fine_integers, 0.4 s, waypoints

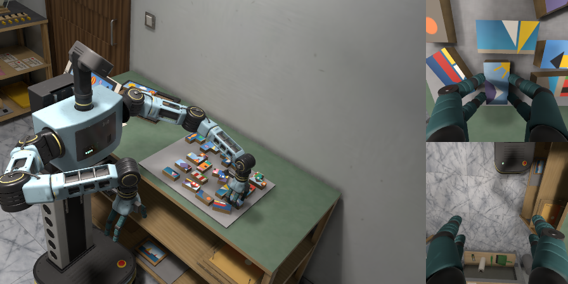R 461 -192 290, 0 0 -100, 0 100 0, 112, tips 19 -66 131, 19 66 131, -19 66 131, -19 -66 131. L 574 393 35, 0 0 -100, 10 100 0, 34, tips 18 25 131, 19 -26 131, -19 -26 131, -19 25 131. Base. Camera 1063 -828 1301, -38 71 -59, 81 56 15
46134,-19182,29016,-4,-31395,5,11170,1858,-6584,13116,1857,6568,13122,-1857,6568,13122,-1857,-6568,13122,57418,39298,3540,-1512,-31378,3,3446,1835,2474,13072,1857,-2592,13065,-1857,-2550,13079,-1857,2512,13082,0,0,0

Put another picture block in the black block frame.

46138,-19180,29014,-6,-31407,-2,11170,1858,-6583,13117,1857,6567,13123,-1857,6567,13123,-1857,-6567,13123,56891,39566,6936,-1442,-31388,2,2004,1835,1582,12866,1857,-1120,12670,-1857,-1055,12678,-1857,1050,12684,23,-7,0
